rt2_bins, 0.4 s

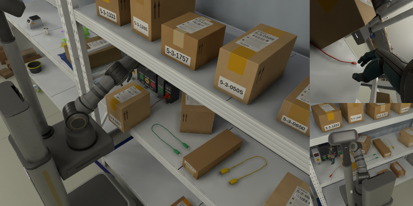R 435 163 107, 1 31 -95, -100 5 1, 32, tips 13 17 104, 20 62 105, 5 62 106. Base. Camera -235 -887 1029, 49 57 -66, 76 -65 0

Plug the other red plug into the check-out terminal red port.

0 94 148 111 124 134 205 154 128 128 128 128 128 128 128 128 128 128 128 128
